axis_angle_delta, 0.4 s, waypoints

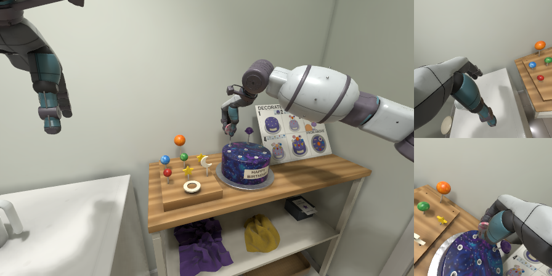R 738 -506 184, 4 -3 -100, 98 -21 5, 3, tips 22 46 153, 30 70 154, 6 68 154. L 694 14 323, 0 0 -100, -100 0 0, 119, tips 21 14 152, 30 -130 154, 6 -130 154. Camera 252 -53 399, 77 -53 -35, -57 -82 0

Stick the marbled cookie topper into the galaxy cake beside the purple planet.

right position: 0.0 0.0 -0.3; rotation: 0.16 -0.36 0.92 0.1; gripper: 0.0; thumb: 0.0 0.3 0.0; index: 0.0 -0.2 0.0; middle: 0.0 -0.2 0.0
